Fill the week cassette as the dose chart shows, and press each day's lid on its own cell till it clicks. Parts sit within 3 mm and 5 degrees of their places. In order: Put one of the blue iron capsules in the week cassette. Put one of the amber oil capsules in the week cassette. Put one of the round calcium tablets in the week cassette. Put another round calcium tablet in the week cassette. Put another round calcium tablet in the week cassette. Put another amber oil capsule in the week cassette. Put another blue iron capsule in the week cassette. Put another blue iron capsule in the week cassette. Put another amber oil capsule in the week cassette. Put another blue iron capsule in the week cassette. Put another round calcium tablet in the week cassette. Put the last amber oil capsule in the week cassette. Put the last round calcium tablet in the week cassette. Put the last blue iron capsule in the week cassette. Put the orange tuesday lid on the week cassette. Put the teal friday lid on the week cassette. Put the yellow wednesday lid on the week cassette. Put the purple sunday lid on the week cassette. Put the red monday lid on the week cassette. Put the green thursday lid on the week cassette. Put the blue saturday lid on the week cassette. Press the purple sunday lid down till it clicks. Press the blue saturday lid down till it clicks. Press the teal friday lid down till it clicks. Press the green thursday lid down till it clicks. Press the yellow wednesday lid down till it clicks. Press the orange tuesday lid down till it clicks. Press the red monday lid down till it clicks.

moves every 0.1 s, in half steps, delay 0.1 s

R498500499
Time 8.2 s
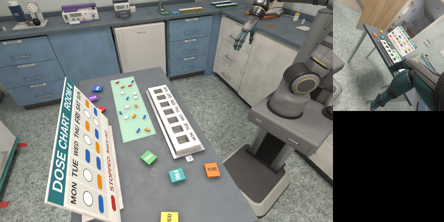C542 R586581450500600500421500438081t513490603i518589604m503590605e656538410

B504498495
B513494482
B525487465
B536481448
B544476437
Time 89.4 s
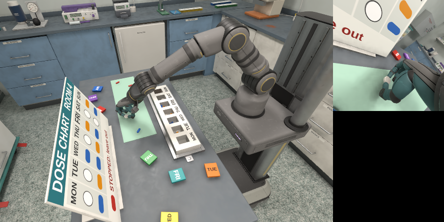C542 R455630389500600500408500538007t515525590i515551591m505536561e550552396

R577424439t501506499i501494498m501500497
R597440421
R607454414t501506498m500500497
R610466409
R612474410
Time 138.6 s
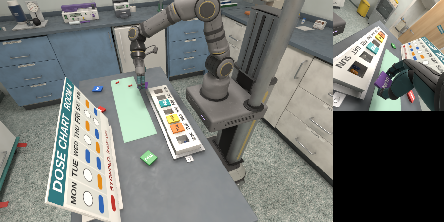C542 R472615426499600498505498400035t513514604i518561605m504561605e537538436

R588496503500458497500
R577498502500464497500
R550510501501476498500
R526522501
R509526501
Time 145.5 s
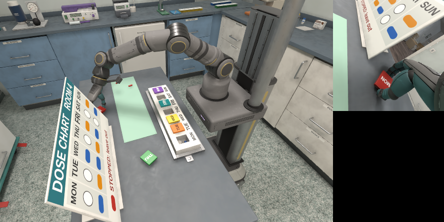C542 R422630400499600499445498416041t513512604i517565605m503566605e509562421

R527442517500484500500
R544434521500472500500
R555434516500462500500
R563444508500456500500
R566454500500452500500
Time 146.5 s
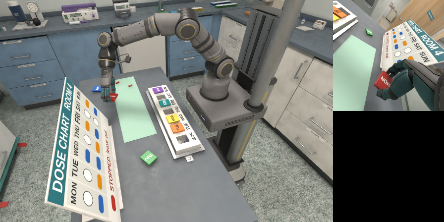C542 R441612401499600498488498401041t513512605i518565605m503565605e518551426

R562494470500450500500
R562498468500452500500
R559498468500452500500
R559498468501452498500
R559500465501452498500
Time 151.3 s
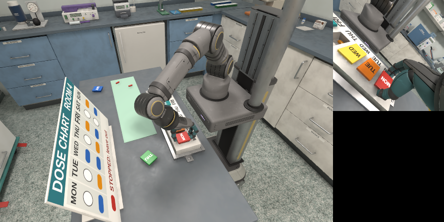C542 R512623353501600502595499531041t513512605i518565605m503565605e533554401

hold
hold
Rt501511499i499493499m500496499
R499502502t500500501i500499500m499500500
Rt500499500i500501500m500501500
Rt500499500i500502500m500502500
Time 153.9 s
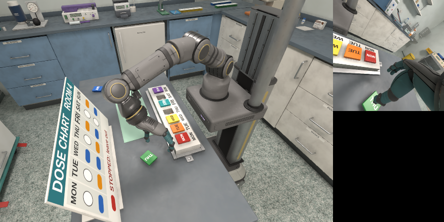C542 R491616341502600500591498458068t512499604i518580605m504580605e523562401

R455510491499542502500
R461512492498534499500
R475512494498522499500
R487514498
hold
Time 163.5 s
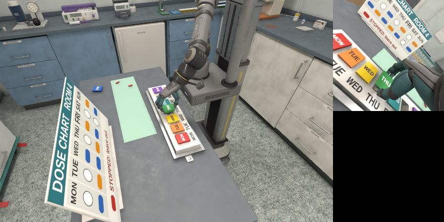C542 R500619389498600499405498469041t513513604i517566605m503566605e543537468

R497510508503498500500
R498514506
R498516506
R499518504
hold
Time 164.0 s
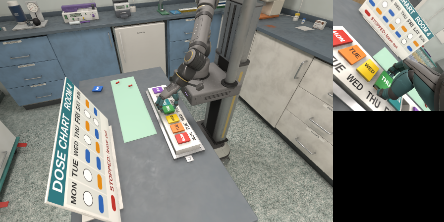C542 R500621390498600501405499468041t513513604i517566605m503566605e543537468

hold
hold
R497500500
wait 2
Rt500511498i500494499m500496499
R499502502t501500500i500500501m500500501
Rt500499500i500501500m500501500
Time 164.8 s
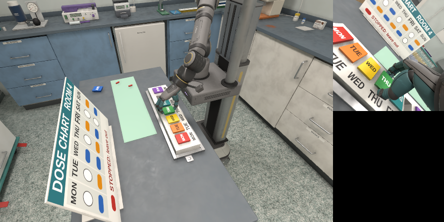C542 R500623390498600501405499468042t513512604i518566605m503566606e543538467

Rt500498500i500501500m500502500
Rt500498500i500502500m500502500
R499500502t500497500i500503500m500503500
R499490502t500491500i500508500m500509500
R493478503t500485499i500511499m500515499
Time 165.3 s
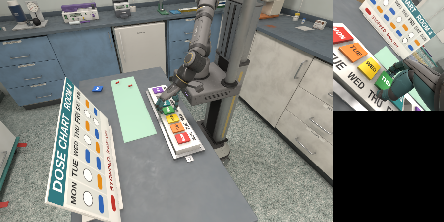C542 R500623390498600501405499468047t513510604i518570606m503569606e543538467

R469468517500502500500t500488500m500511500
R440466533500504500500t500495500m500504500
R410468552500508500500i500501500
R391470561500510500500t500502500
R381474568500512500500
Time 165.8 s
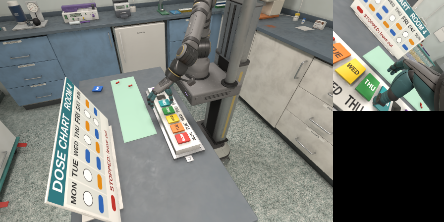C542 R490617395498600501405499470070t513498604i518580605m503580606e541536471

R377478570500512500500
R376486572499514502500
R376492572499514502500
R378498573499516502500
R378502573500516500500
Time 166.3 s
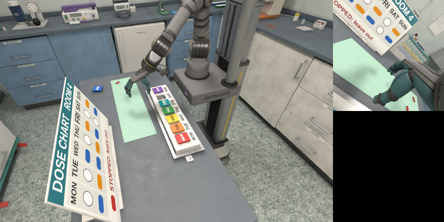C542 R466614409498600500402499479068t513499604i518579605m503580606e537536473

R378506573500516500500
R376510572500514500500
R376510572499514502500
R378512573499514502500
R378510573499516502500
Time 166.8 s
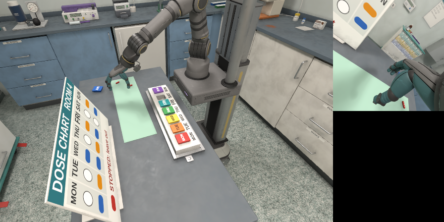C542 R442615423499600501401499489068t513499604i518579605m503580606e530539468

R378510573499516502500
R376508572499514502500
R380508570499512502500
R392504563500510500500
R409504553500508500500
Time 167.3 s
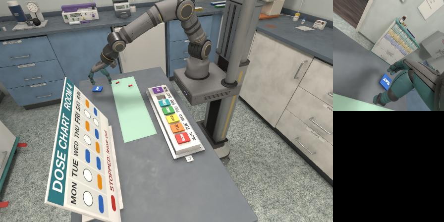C542 R417617437498600500400498499068t513499604i518579605m503580606e516545465

R441506535
R470510518
R490510508499502502500
hold
R499502502
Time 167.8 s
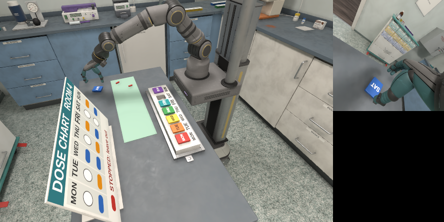C542 R407619442498600500400498502068t513499604i518579605m503580606e507550465

hold
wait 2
R502522501t500504500i500496500m500498499
R503546502t500506500i500494500m500496499
R504560501t500506500i500494500m500495500
R504556501t500506500i500494500m500495500
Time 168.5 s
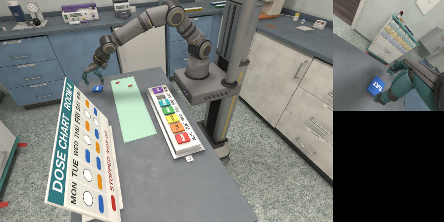C542 R408623442498600500400498503061t513503604i518575605m503578605e507551465

R503540500t500506500i500494500m500495500
R502526501t500505500i500494500m500495500
R499514502t500505500i500495500m500495500
Rt500505500i500495500m500495500
Ri500495500m500495500
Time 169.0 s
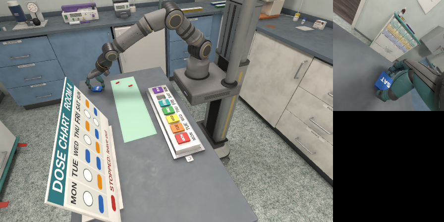C542 R408630442498600500400498502046t513510604i518567605m503570605e505553463

Rt500499500i500501500m500495500
Ri500501500m500495500
R500498500t500503500i500498500m500499500
R500490500t501513499i500492499m500498499
R503478500500498500500t501521497i500487498m500496499
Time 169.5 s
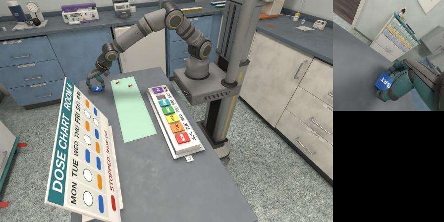C542 R408630442498600500400498503044t513510604i518566605m503566605e505553463

R512464496500492500500t501522496i500487498m500494499
R523454494500484500500t501522496i500486498m500493499
R534456490500472500500i499485497m500492498
R540462489500462500500
R542472488500454500500
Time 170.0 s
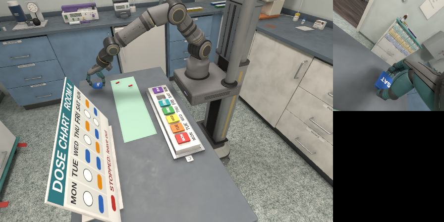C542 R412623441498600500400498493041t513512604i518565605m503566605e508549466

R544478487500450500500
R544482487498450499500
R542484485498450499500
R542486485498450499500
R541488487500450500500
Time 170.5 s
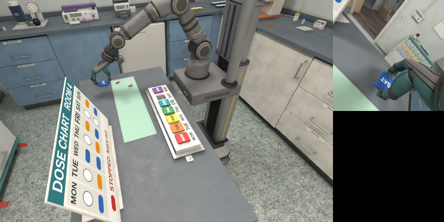C542 R421619438498600499408498460041t513512604i517565605m503566605e512543477

R541490487500450500500
R539490486500450500500
R539490486500450500500e504496522
R538492488500450500500
R538492488500450500500
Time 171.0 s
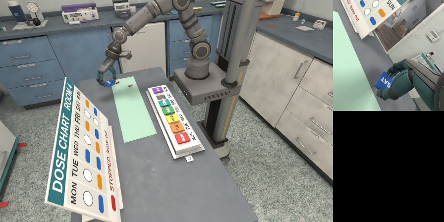C542 R429617435498600499427498431041t513512604i517565605m503566605e513541484

R538494488500450500500
R538494488500450500500
R537496489500450500500
R537496489500450497500
R537496489500452497500
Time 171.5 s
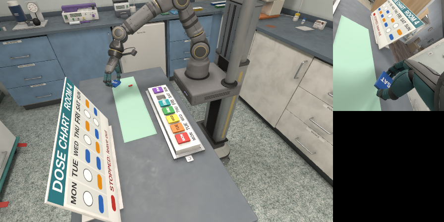C542 R437616433498600499455498411041t513512604i517565605m503566605e513541487

R535496488500452497500
R535496488500452500500
R535498488500450500500
R537498489500450500500
R537500489500450500500
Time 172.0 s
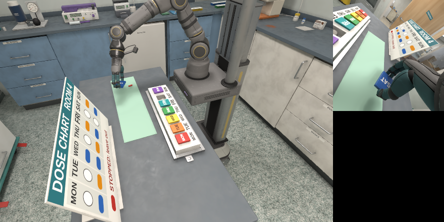C542 R444615430500600498488498401041t513512604i517565605m503566605e511542489

R536498491500450500500
R537500489500450500500
R534500490500452500500
R537500489500452500500
R537500489500452497500
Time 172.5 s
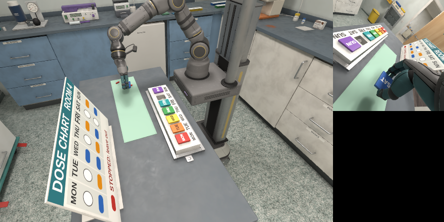C542 R452615428500600498522499403041t513512604i517565605m503566605e508544489

R537498489500450497500
R537498489501450498500
R537498489500450500500
R537498489500450500500
R537498489500452500500
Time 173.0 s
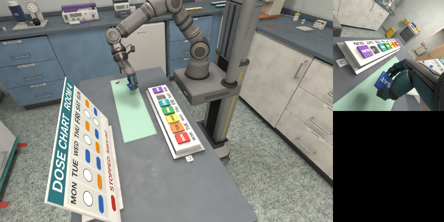C542 R459615426501600499554498416041t513512604i517565605m503566605e505546488

R537500489500452500500
R538498488500452500500
R538498488501450498500
R538498488501450498500
R538498488501450498500
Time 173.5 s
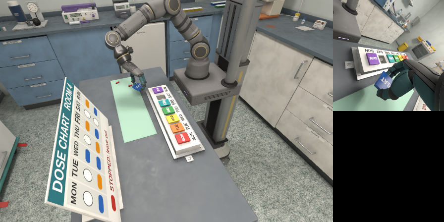C542 R467615423501600499579498439041t513512604i517565605m503566605e502548485

R538498488500450500500
R540498489500452500500
R541498487500452500500
R542498488500452500500
R542498485500450500500
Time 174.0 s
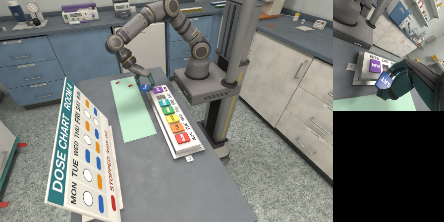C542 R475615421502600500595499470041t513512604i517565605m503566605e501550481

R541498487498452499500
R529498491498466499500
hold
R504498501500494500500
hold
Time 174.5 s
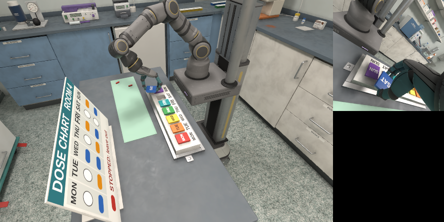C542 R481615419502600500600498494041t513512604i517565605m503566605e500551478

hold
R515500496500484500500
R529498491500470500500
R542498485500456500500
R545498485500454500500
R544498487500456500500
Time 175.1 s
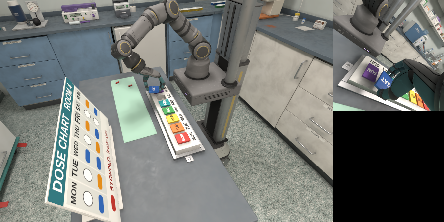C542 R485615417502600500600498507041t513512604i517565605m503566605e501551476

R538500488500464500500
R526510491500476500500
R514522498
R504526501
R500522503
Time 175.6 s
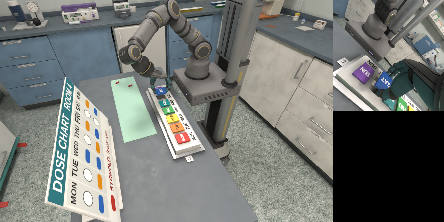C542 R492616415501600501595499530041t513512604i517565605m503566605e501552472

R499514502
hold
hold
hold
hold
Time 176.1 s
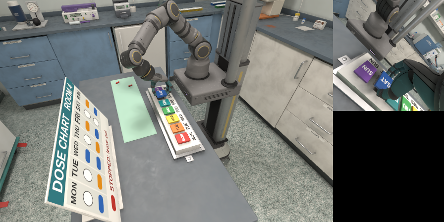C542 R492619415501600501595498530041t513512604i517565605m503566605e501553472

R499506502500498500500
R496512502502498501500
R496520502
R496520502
R499514502
hold
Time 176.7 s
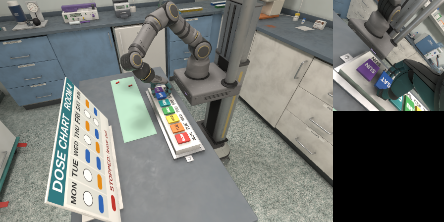C542 R491622415501600501595499531041t513512604i517565605m503566605e500554471

hold
hold
Rm501493499
hold
Rt500511498i500493499m500497499
R499500502t500499500i500499500m499500500
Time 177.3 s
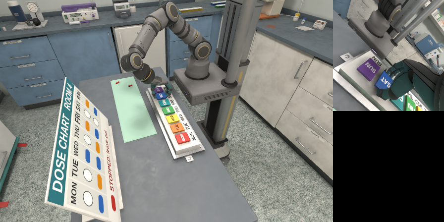C542 R491623415501600501595499531041t513512604i517565605m503566605e500554471

R499502502i500501500m499501500
Rt500499500i500502500m500502500
Rt500499500i500502500m500502500
Rt500498500i500503500m500503500
R499494502t500495500i500505500m500504500
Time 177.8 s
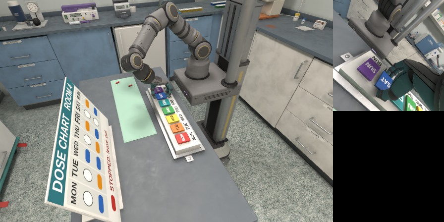C542 R491623415501600501595499531046t512510604i517568605m503568605e500554471

R499482502i500504500
R500470500m501502500
R502462501t501500500
R502466501
R499476502t500501500
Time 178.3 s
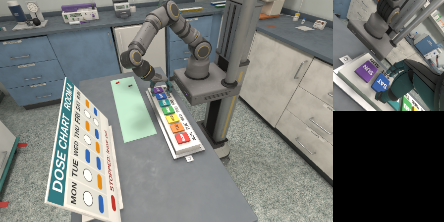C542 R492619415501600501595499531054t513506604i517572605m503572605e500553471

hold
hold
hold
hold
R497490515500508500500t500505500i500495500m500495500
R493482527500518500500
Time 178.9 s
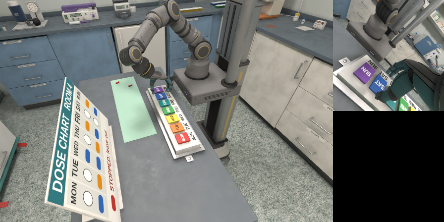C542 R492616415501600501595499531053t513506604i517572605m504572605e501552471

R491480533500530500500t500505500i500495500m500495500
R493484527499540502500t500505500i500495500m500495500
R495490521500546500500t500504500i500495500m500495500
R496494517500550500500t500504500i500495500m500495500
R495496514500550500500t500504500i500495500m500495500
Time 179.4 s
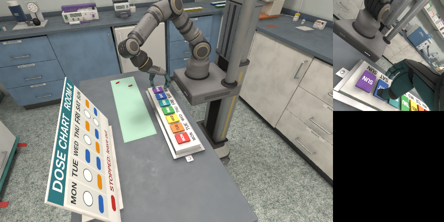C542 R490614420501600501600499508038t513514604i517564605m504563605e505548477

R495496514500550500500t500504500i500495500m500495500
R495496514500550500500t500504500i500495500m500495500
R495498514500550500500t500504500i500495500m500495500
R496500512499550502500t500504500i500495500m500495500
R496500512499550502500t500504500i500495500m500495500
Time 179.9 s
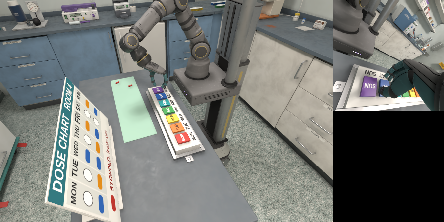C542 R490613423501600501596500473025t513519605i517556605m504556605e510543483

R496502512500550500500t500505500i500495500m500495500
R495502511500550500500t500505500i500495500m500495500
R495504511500550500500t500505500i500495500m500495500
R495506511500550500500t500505500i500495500m500495500
R495508511500550500500t500505500i500494500m500495500
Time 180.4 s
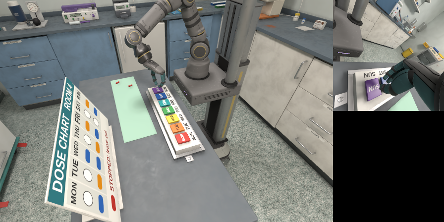C542 R489614425500600501581500442011t513525605i517549606m504549605e519539486

R496508509499550502500t500505500i500494500m500495500
R496508509499550502500t500505500i500495500m500495500
R496510509499550502500t500505500
R496510509500550500500t500505500
R497512508500550500500t500504500
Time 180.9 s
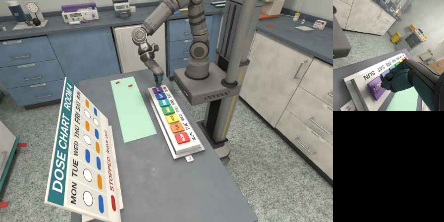C542 R488616426500600500556500417000t513532605i517542606m504542606e529536486

R498512506500544500500t501510496i500493497m500497498
R499510504500538500500t501511496
R498506503500524500500t500503498i500498499m500499499
Rt501503499
Rt501503499
